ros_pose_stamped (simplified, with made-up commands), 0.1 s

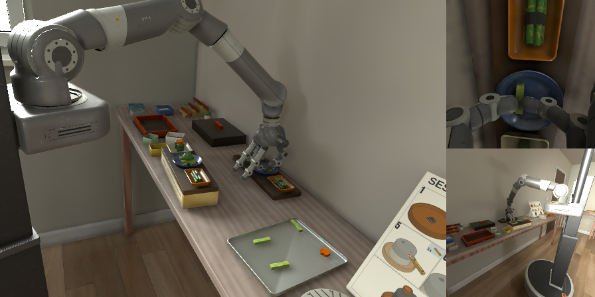R 728 -160 34, 8 -4 -100, -93 37 -9, 4, tips 0 -16 158, 30 114 166, 0 11 161, -30 119 162. Base. Camera -198 -781 580, 67 62 -40, 70 -70 9
pose: {position: {x: 0.7285, y: -0.1600, z: 0.0338}, orientation: {x: -0.560, y: 0.827, z: -0.038, w: 0.024}}
gripper: {position: 0.0040}
thumb: {thumb_x: 0.0000, thumb_y: -0.0162, thumb_z: 0.1578}
index: {index_x: 0.0303, index_y: 0.1137, index_z: 0.1661}
middle: {middle_x: 0.0000, middle_y: 0.0111, middle_z: 0.1606}
ring: {ring_x: -0.0303, ring_y: 0.1191, ring_z: 0.1620}
base: {forward: 0.0000, left: 0.0000, turn_left: 0.000}

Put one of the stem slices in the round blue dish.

pose: {position: {x: 0.7285, y: -0.1601, z: 0.0338}, orientation: {x: -0.560, y: 0.827, z: -0.038, w: 0.024}}
gripper: {position: 0.0015}
thumb: {thumb_x: 0.0000, thumb_y: -0.0154, thumb_z: 0.1570}
index: {index_x: 0.0303, index_y: 0.1157, index_z: 0.1651}
middle: {middle_x: 0.0000, middle_y: 0.0101, middle_z: 0.1606}
ring: {ring_x: -0.0303, ring_y: 0.1195, ring_z: 0.1618}
